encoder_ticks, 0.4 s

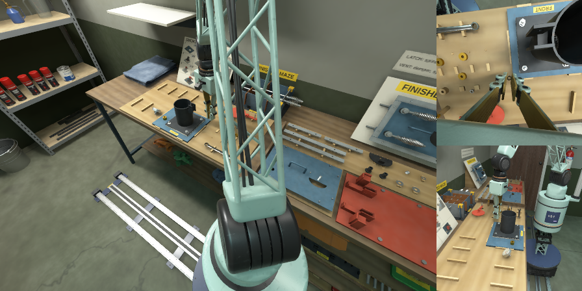R joints 46 33 119 -1 28 -121, 482 -474 65, -1 -1 -100, 97 -24 -1, 11. Torso joints 105. Base. Camera 24 144 678, 37 -56 -74, -83 -55 0
2572,2426,3398,2035,2368,670,11,105,0,0,2048

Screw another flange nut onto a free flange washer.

2539,2423,3375,2048,2392,296,0,105,0,0,2048
